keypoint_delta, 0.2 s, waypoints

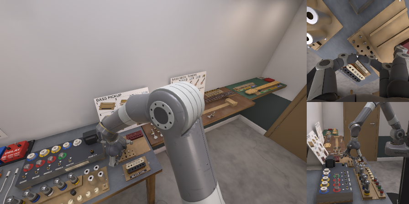R -202 692 392, 1 100 3, 26 -4 97, 0, tips 0 -14 158, 30 108 170, 0 10 160, -30 108 169. Base. Camera 745, 0 58 81, 100 0 0

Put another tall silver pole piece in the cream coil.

R536490483501500504499500496t500504498i500497502m500494497r500492505 B500500500
